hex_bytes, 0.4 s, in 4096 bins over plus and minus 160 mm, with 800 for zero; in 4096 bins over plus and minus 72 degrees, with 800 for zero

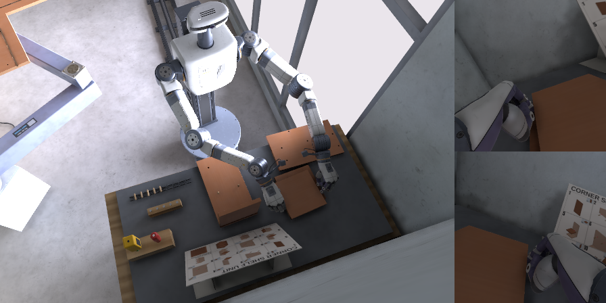R 255 1360 371, 44 85 -28, 21 -40 -89, 0, tips 21 44 80, 16 54 126, 7 44 74, -10 41 66, -23 39 60. L 433 1360 445, -13 85 -50, -45 40 80, 0, tips 21 -44 80, 16 -53 126, 6 -44 74, -10 -40 66, -22 -39 60. Base. Camera 1412, 0 90 43, 100 0 0

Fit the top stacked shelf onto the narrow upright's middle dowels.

8E781C589800800800FFF80080080080C7CD7F08008008008008008008008008008D77E958B800800800FFF800800800800800800800800800800800800800800800800800800
